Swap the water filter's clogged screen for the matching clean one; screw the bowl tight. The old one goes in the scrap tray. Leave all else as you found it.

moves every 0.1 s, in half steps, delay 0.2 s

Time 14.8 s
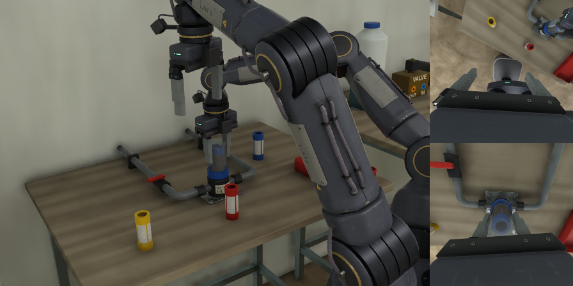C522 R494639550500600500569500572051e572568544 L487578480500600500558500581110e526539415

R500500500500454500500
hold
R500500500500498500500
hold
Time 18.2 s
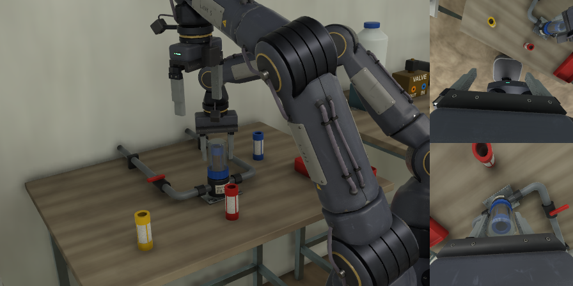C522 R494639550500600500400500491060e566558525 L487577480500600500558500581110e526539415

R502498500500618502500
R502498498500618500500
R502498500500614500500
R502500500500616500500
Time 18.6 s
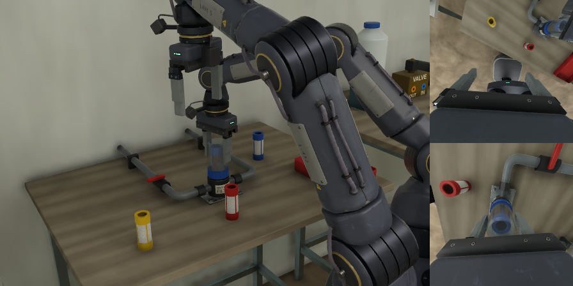C522 R494639550500600500435500576060e563557519 L487577480500600500558500581110e526539415

R502500500500614500500
R502498498500600500500
R502498498500578500460
R502500500500548500460
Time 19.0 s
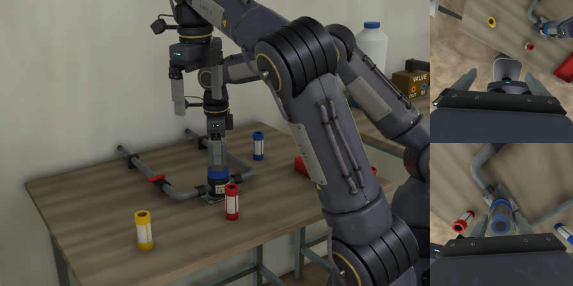C522 R494639550500600500510500600060e561558514 L487577480500600500558500581110e526539415

R502502500500518500460
R502502500500502500460
R502502500500494500490
R502502500500470500490
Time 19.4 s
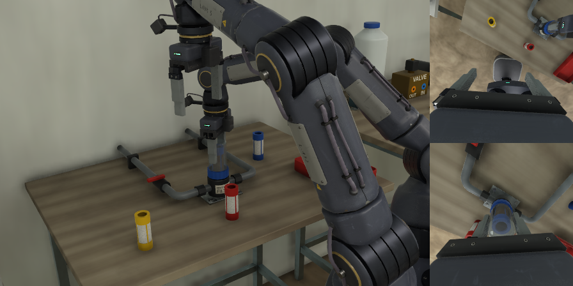C522 R494639550500600500538500593051e559558511 L487577480500600500558500581110e526539415

R502502500500440500490
R502502500500410500500
R502502500500390500500
R502502500500384500500
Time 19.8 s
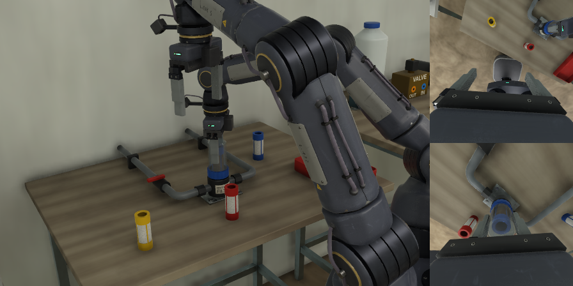C522 R494639550500600500511500599051e560558513 L487577480500600500558500581110e526539415

R502502500500382500500
R502502500500380500500
R502502500500382500500
R502502500500380500500
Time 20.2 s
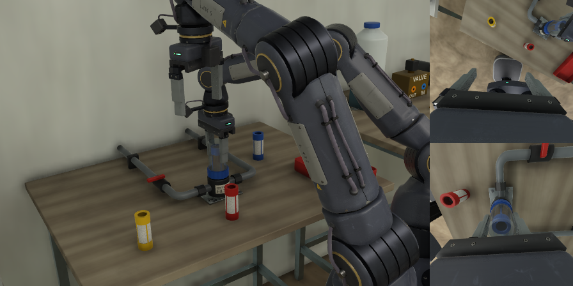C522 R494639550500600500443500582051e562557518 L487577480500600500558500581110e526539415

R502502500500380500500
R502502500500380500500
R502502500500382500500
R502502500500380500500
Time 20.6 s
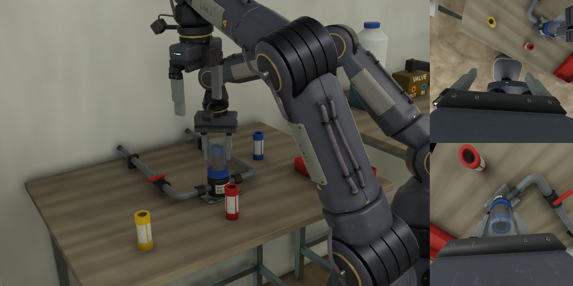C522 R494639550500600500400500503051e565558523 L487577480500600500558500581110e526539415

R502502500500378500500
R502502500500382500500
R502502500500380500500
R502502500500380500500
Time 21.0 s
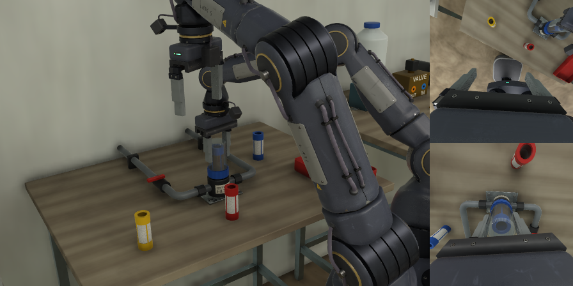C522 R494638550500600500431500428051e567559528 L487577480500600500558500581110e526539415

R500502500500382500500
R500502500500380500500
R500502500500378500500
R500502500500380500500
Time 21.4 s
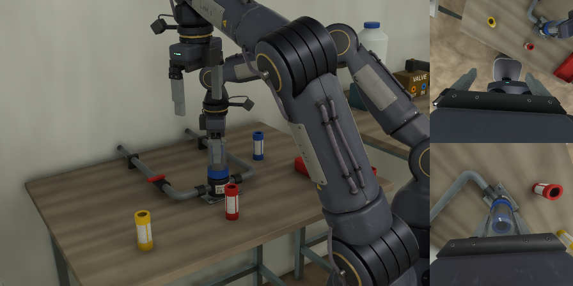C522 R494638550500600500507500400051e569560533 L487577480500600500558500581110e526539415

R502502500500380500500
R502502498500380500500
R502502498500380500500
R502502498500380500500
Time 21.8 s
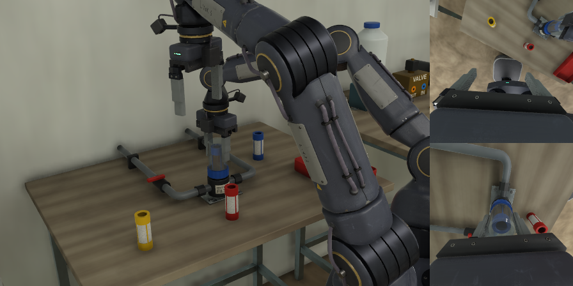C522 R494638550500600500579500439051e570562537 L487577480500600500558500581110e526539415

R502502498500380500500
R502502498500380500500
R502502498500382500500
R502502498500380500500
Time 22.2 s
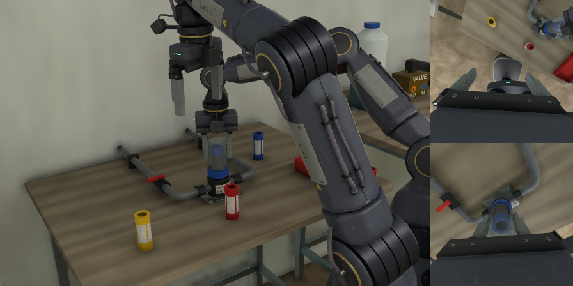C522 R494638550500600500599500517051e571565541 L487577480500600500558500581110e526539415

R502502498500384500500
R502502498500398500500
R502502498500418500500
R502502500500450500500
